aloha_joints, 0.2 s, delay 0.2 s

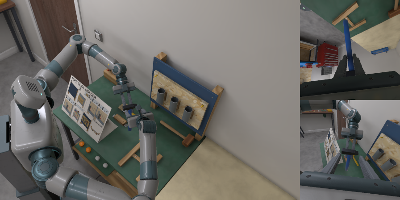R joints 86 41 -71 115 -69 53 -20, 538 13 1286, 0 82 -57, 100 0 0, 70. L joints 91 56 -94 116 -54 42 -47, 538 89 1186, 1 -82 -57, 100 1 0, 22. Torso joints 835. Base. Camera 287 -787 2423, 25 58 -78, 94 -33 6
[1.590, 0.979, -1.634, 2.033, -0.943, 0.732, -0.819, 0.17, 1.501, 0.724, -1.232, 2.007, -1.196, 0.929, -0.348, 0.55, 0.835, 0.000, 0.000, 0.000]

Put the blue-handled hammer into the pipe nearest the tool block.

[1.588, 0.980, -1.632, 2.032, -0.938, 0.732, -0.823, 0.00, 1.491, 0.669, -1.270, 2.007, -1.272, 0.887, -0.295, 0.86, 0.835, 0.000, 0.000, 0.000]
